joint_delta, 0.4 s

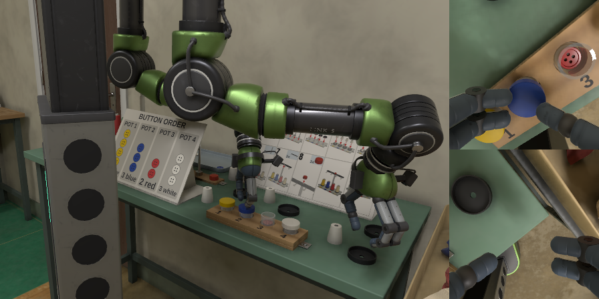R joints 39 -9 99 34 -107 66, 341 -365 95, -1 -5 -100, -17 -98 5, 49, tips 0 -34 130, 12 33 132, -12 33 132. L joints -48 -11 93 35 -67 108, 264 -59 50, 2 5 -100, -34 -94 -5, 22, tips 0 20 129, 12 -19 130, -12 -19 130. Torso joints 845. Base. Camera -186 -779 429, 45 85 -27, 89 -46 3

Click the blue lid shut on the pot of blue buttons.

R500500500500500500501t500500500i500500500m500500500 L502505473506517484493t500495499i500504499m500504499 B500500500
